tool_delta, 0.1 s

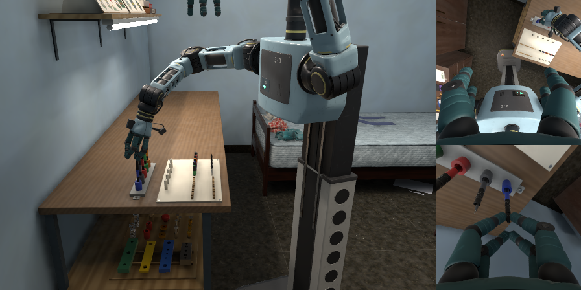R -301 473 1165, -33 92 -22, 49 -3 -87, 3, tips 19 -10 131, 19 10 130, -19 7 131, -19 -5 131. L -39 -6 1007, 0 100 0, -32 0 95, 112, tips 19 66 131, 19 -66 131, -19 -66 131, -19 66 131. Base. Camera 614, 0 35 94, 100 0 0

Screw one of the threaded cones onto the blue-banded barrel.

R499495500515497538497t500504498i500494497m500495498r500507497 L500500500
